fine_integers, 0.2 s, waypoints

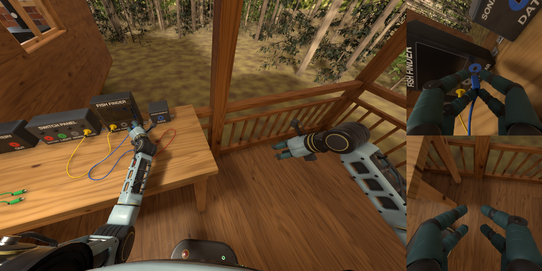R 479 -279 119, 44 24 -86, 47 -88 0, 20, tips 19 -18 131, 19 18 131, -19 18 131, -19 -18 131. L 608 395 64, 76 60 -26, 4 -44 -90, 14, tips 19 15 131, 19 -15 131, -19 -3 130, -19 14 132. Base. Camera 131 5 566, 67 5 -74, 8 -100 0
47885,-27874,11905,-28306,-7096,-7627,1984,1857,-1804,13116,1857,1800,13120,-1857,1798,13121,-1857,-1801,13092,60798,39538,6410,-18595,5023,-8831,1419,1857,1533,13119,1857,-1507,13095,-1857,-269,13042,-1857,1377,13213,0,0,0

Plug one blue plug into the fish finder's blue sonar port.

47887,-27870,11900,-28315,-7100,-7616,2002,1857,-1854,13173,1857,1761,13130,-1857,1761,13130,-1857,-1768,13131,60989,39467,6120,-17262,6159,-7438,1405,1857,1538,13116,1857,-1516,13090,-1857,2248,11426,-1857,-1669,11587,-10,-5,2
